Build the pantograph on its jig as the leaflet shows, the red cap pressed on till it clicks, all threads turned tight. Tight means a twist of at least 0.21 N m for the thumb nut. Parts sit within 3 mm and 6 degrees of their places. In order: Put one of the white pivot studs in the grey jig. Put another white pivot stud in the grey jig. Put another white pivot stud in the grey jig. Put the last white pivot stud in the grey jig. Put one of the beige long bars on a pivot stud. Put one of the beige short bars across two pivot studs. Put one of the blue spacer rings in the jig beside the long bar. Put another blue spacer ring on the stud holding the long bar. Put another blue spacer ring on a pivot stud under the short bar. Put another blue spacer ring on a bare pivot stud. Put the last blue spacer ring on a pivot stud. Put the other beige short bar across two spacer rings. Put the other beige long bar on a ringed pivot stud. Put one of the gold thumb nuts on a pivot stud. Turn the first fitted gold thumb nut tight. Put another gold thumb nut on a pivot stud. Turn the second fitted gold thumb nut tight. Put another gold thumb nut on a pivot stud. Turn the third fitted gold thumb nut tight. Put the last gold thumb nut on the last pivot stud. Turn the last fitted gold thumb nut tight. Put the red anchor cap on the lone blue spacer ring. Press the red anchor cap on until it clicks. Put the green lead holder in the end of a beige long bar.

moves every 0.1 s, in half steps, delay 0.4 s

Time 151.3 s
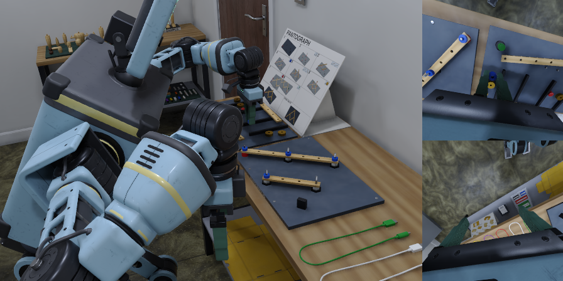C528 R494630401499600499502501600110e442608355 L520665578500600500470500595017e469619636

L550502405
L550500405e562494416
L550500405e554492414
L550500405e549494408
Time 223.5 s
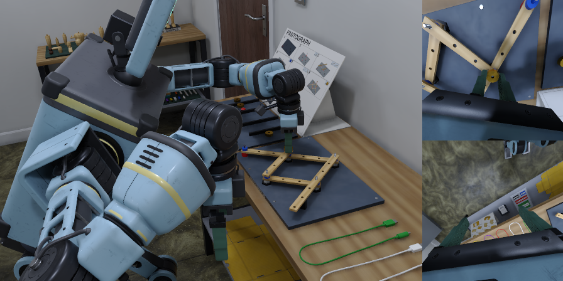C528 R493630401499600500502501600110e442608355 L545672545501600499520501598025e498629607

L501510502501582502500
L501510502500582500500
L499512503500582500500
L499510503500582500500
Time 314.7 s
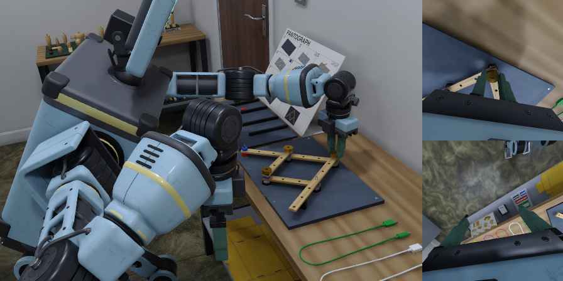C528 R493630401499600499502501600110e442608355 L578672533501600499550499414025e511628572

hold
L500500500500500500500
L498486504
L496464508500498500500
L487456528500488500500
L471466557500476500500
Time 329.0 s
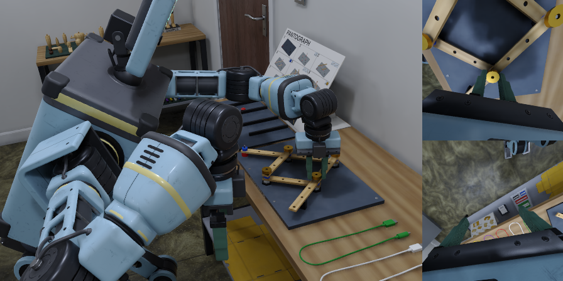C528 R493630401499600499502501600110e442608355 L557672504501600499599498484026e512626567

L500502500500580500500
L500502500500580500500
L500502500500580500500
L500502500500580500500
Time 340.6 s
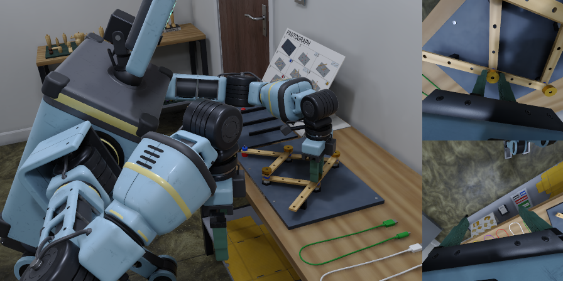C528 R493630401499600499502501600110e442608355 L557672504501600499560500580025e511630566

L500498500500610500500e503488501
L500498500500610500500
L500498500500608500500
L500498500500608500500
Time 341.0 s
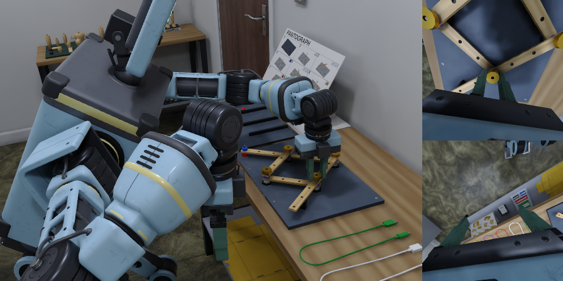C528 R494630401499600499502501600110e442608355 L557672504501600499599499511025e512628567

L500498500500608500500e501488502
L500498500500608500500
L500498500500610500500
L500498500500610500500
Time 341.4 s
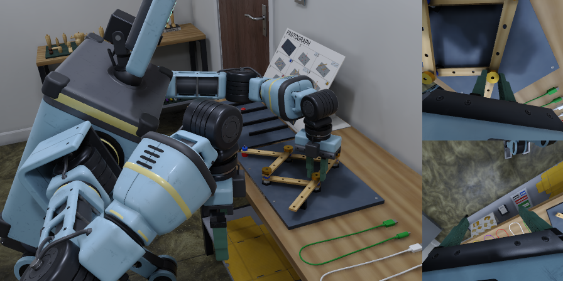C528 R494630401499600499502501600110e442608355 L558672504501600499576498435025e512627567

L500498500500608500500
L500498500500608500500e499490503
L500498500500602500500
L500498500500564500500
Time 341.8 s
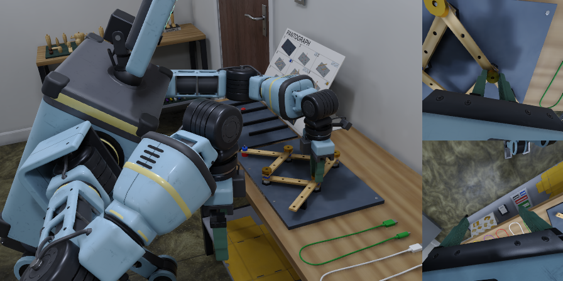C528 R494630401499600499502501600110e442608355 L558672504500600498504498400025e512625567

hold
hold
hold
hold
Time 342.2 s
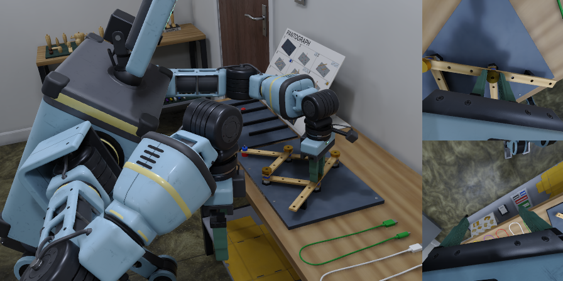C528 R494630401499600499502501600110e442608355 L558672504500600499435499424025e512624567

hold
L498498501
hold
L498498501500502500500
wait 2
L500498500500454500511
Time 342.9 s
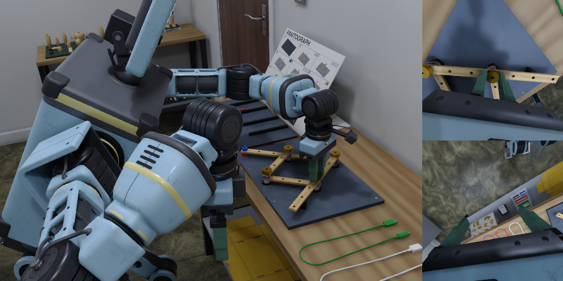C528 R494630401499600499502501600110e442608355 L558672504500600499432499427025e512624567

L500498500500410500500e500498500
L500500500500394500500
L500500500500392500500
L499500498500392500500
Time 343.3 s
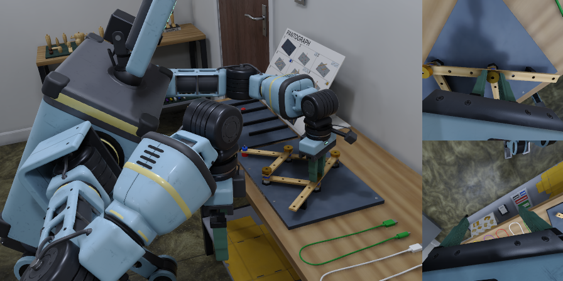C528 R494630401499600499502501600110e442608355 L557672504500600498432499427025e512624568

L499498498500392500500
L500500500500392500500e500500500
L500502500500392500500
L501500502500390500500
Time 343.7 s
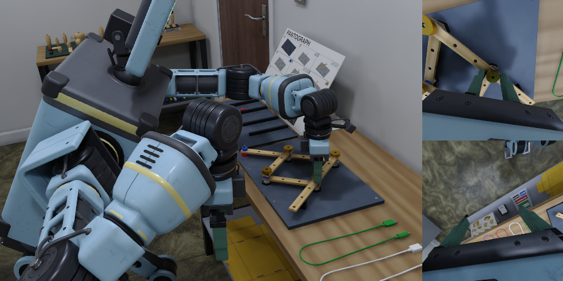C528 R493630401499600499502501600110e442608355 L558672504501600498498498400036e512625568

L500500500498390501500
L500500500498392501500
L500500500500392500500e501502497
L500498500500392500500
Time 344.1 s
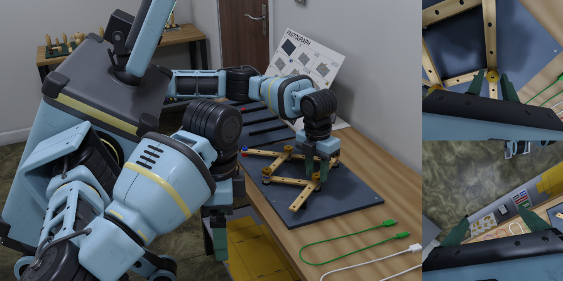C528 R493630401499600499502501600110e442608355 L557672504502600499571498430036e512626567

L500498500500392500500
L499500498500392500500
L500502500500392500500e499506496
L500502500500392500500
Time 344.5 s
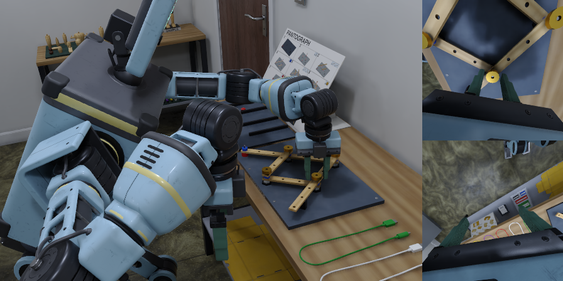C528 R494630401499600499502501600110e442608355 L558672504501600499600499504036e512627567

L500500500500392500500
L500500500500392500500
L500500500500392500500e499506498
L498500501500392500500
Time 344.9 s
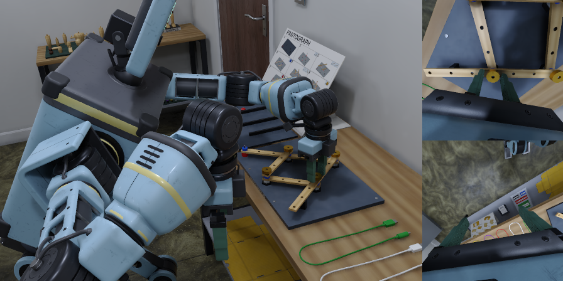C528 R494630401499600499502501600110e442608355 L557672504501600499566500575036e512629566

L500498500499392498500
L500500500499392498500
L500500500500392500500e496510498
L499500498500392500500
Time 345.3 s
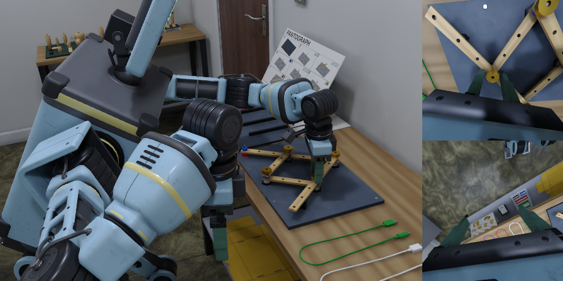C528 R493630401499600499502501600110e442608355 L557672504501600500490500600036e511631565

L501500497500392500500
L500502500500392500500
L501500502499406498464e497510499
L500500500499482498500
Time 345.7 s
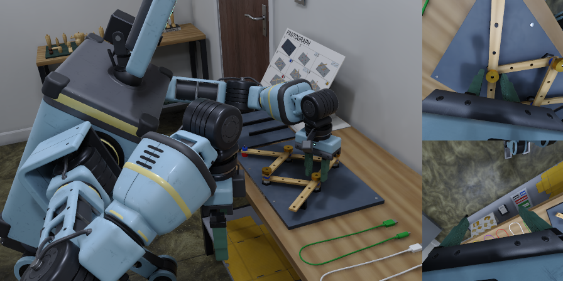C528 R493630401499600499502501600110e442608355 L557672504500600500421501561036e511634564

L500500500500562500500
L500500500501600502500
L500500500500608500500
L500500500500610500500e504484509
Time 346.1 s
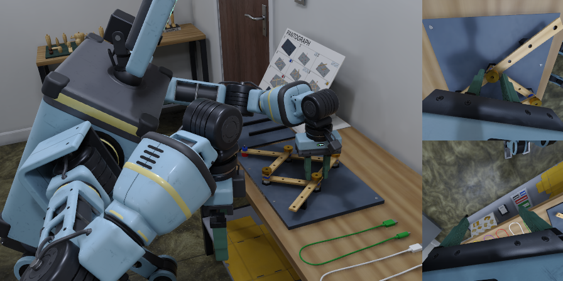C528 R494630401499600500502501600110e442608355 L557672504500600499401500489034e510637563

L500500500500610500500
L500500500500608500500
L500500500500608500500
L500500500500608500500e503482505
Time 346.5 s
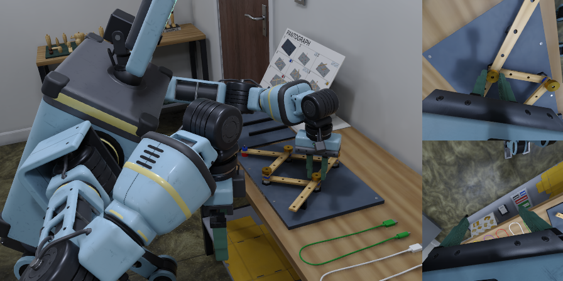C528 R494630401499600499502501600110e442608355 L557672504501600499412501548025e510635564

L500500500502608499500
L500500500502608499500
L500500500500608500500
L502500499500608500500
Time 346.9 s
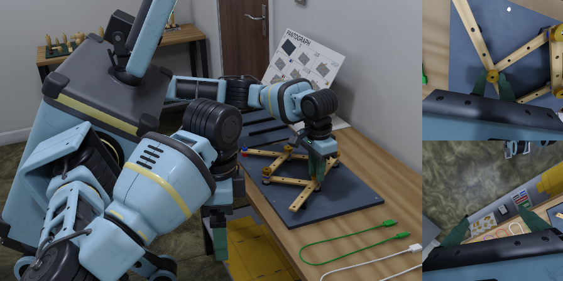C528 R493630401499600499502501600110e442608355 L557672504501600499475501597025e511632565

L502500499500608500500
L502500499502610499500e503486501
L502500499502610499500
L500500500500608500500
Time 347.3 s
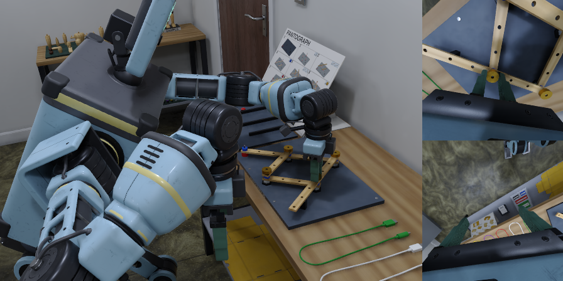C528 R493630401499600499502501600110e442608355 L557672504501600499553500585025e511629566

L500500500500608500500
L500500500500608500500e501490504
L500500500500608500500
L500500500500608500500
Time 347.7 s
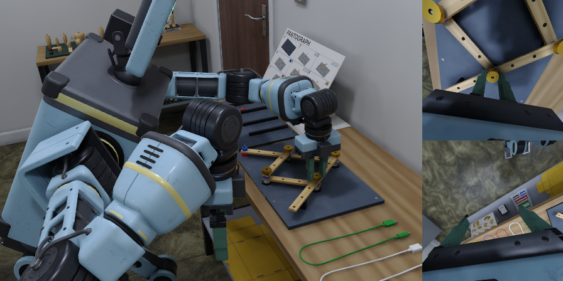C528 R493630401499600499502501600110e442608355 L557672504501600500598499519025e512627567

L499500498500608500500
L499500498500608500500e501490502
L499500498500610500500
L500500500500610500500
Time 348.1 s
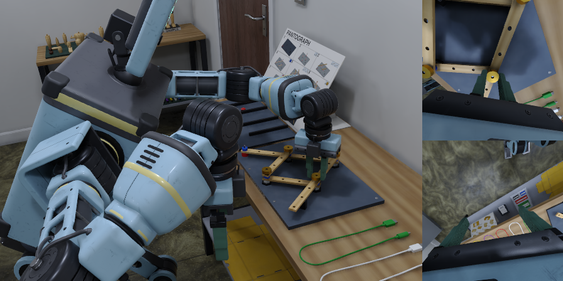C528 R494630401499600499502501600110e442608355 L557672504501600499582498442025e512626567

L500500500498608501500
L500500500498608501500
L500500500500600500500e502494499
L499500498500564500500
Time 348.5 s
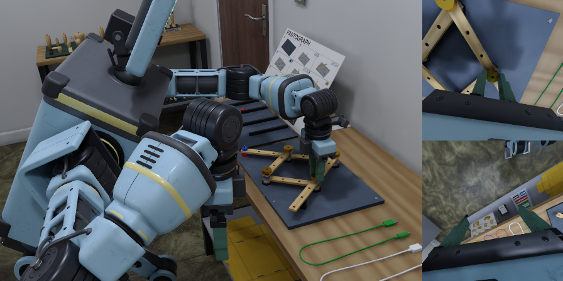C528 R494630401499600499502501600110e442608355 L558672504501600499514499401025e512624567

hold
hold
hold
L500500500500456500511
